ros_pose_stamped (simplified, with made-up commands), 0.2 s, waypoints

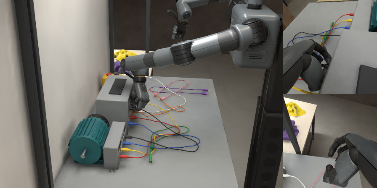R 405 -472 293, 37 5 -93, -29 -94 -17, 10, tips 17 28 107, 26 65 109, 6 44 75, -13 40 66. L 579 147 102, 38 7 -92, 65 -73 22, 0, tips 9 -39 105, 25 -55 109, 6 -45 63, -14 -43 56. Base. Camera 390 1640 847, 9 -91 -40, -99 -10 1
right_pose: {position: {x: 0.4052, y: -0.4721, z: 0.2933}, orientation: {x: -0.968, y: 0.161, z: -0.181, w: 0.058}}
right_gripper: {position: 0.0096}
right_thumb: {thumb_x: 0.0173, thumb_y: 0.0281, thumb_z: 0.1075}
right_index: {index_x: 0.0256, index_y: 0.0649, index_z: 0.1087}
right_middle: {middle_x: 0.0056, middle_y: 0.0436, middle_z: 0.0750}
right_ring: {ring_x: -0.0131, ring_y: 0.0405, ring_z: 0.0663}
left_pose: {position: {x: 0.5787, y: 0.1472, z: 0.1022}, orientation: {x: 0.909, y: 0.366, z: 0.195, w: 0.041}}
left_gripper: {position: 0.0000}
left_thumb: {thumb_x: 0.0095, thumb_y: -0.0394, thumb_z: 0.1047}
left_index: {index_x: 0.0247, index_y: -0.0552, index_z: 0.1087}
left_middle: {middle_x: 0.0056, middle_y: -0.0454, middle_z: 0.0630}
left_ring: {ring_x: -0.0135, ring_y: -0.0426, ring_z: 0.0563}
base: {forward: 0.0000, left: 0.0000, turn_left: 0.000}

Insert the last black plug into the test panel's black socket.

right_pose: {position: {x: 0.4082, y: -0.4732, z: 0.2921}, orientation: {x: -0.969, y: 0.162, z: -0.180, w: 0.058}}
right_gripper: {position: 0.0098}
right_thumb: {thumb_x: 0.0177, thumb_y: 0.0278, thumb_z: 0.1075}
right_index: {index_x: 0.0253, index_y: 0.0649, index_z: 0.1087}
right_middle: {middle_x: 0.0056, middle_y: 0.0436, middle_z: 0.0744}
right_ring: {ring_x: -0.0133, ring_y: 0.0404, ring_z: 0.0660}
left_pose: {position: {x: 0.5878, y: 0.1461, z: 0.1021}, orientation: {x: 0.909, y: 0.365, z: 0.196, w: 0.042}}
left_thumb: {thumb_x: 0.0204, thumb_y: -0.0594, thumb_z: 0.0926}
left_index: {index_x: 0.0227, index_y: -0.0322, index_z: 0.0907}
left_middle: {middle_x: 0.0056, middle_y: -0.0454, middle_z: 0.0631}
left_ring: {ring_x: -0.0135, ring_y: -0.0433, ring_z: 0.0556}
base: {forward: 0.0003, left: 0.0000, turn_left: -0.001}
